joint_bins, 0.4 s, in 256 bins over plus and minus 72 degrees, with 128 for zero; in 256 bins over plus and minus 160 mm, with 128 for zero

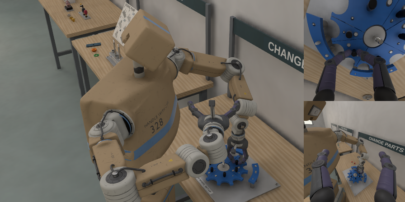R joints 106 56 -95 108 4 55 -167, 321 -87 638, -29 95 -7, 96 29 2, 126, tips 0 -74 146, 0 74 147. L joints 66 40 -100 98 -67 -22 148, 322 285 79, 0 2 -100, -100 -4 0, 10, tips 0 13 146, 0 -14 146. Torso joints 734. Base. Camera 633 -1120 1365, -38 74 -55, 91 41 -7

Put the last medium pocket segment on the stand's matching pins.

128 128 128 128 128 128 128 255 128 128 128 128 128 128 129 142 133 138 124 129 144 95 128 142 128 128 114 128 128 128 128 128
